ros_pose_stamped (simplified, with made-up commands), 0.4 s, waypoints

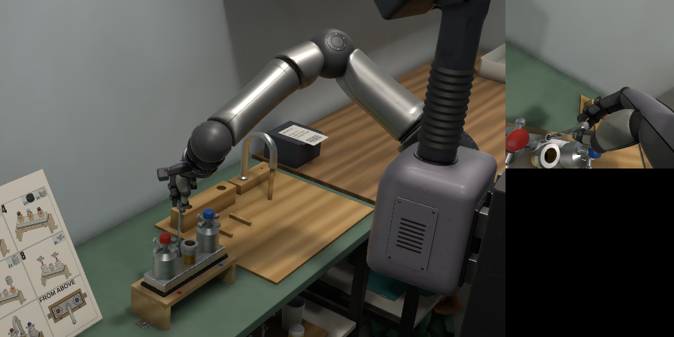R 491 53 205, 3 -1 -100, 80 -60 3, 8, tips 13 30 105, 20 50 105, 6 50 105, -8 36 48. Base. Camera -210 1127 928, 41 -79 -45, -87 -49 7
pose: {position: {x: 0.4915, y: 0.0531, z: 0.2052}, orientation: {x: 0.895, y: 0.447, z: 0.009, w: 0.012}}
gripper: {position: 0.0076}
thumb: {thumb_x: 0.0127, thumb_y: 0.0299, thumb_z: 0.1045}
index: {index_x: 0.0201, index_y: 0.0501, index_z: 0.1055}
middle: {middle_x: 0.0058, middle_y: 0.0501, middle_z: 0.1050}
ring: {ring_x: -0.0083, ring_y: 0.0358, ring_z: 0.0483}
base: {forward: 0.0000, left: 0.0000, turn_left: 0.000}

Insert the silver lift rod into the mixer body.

pose: {position: {x: 0.4917, y: 0.0540, z: 0.1988}, orientation: {x: 0.894, y: 0.447, z: 0.009, w: 0.011}}
gripper: {position: 0.0050}
thumb: {thumb_x: 0.0127, thumb_y: 0.0304, thumb_z: 0.1045}
middle: {middle_x: 0.0057, middle_y: 0.0501, middle_z: 0.1050}
ring: {ring_x: -0.0083, ring_y: 0.0358, ring_z: 0.0482}
base: {forward: 0.0001, left: 0.0000, turn_left: 0.000}
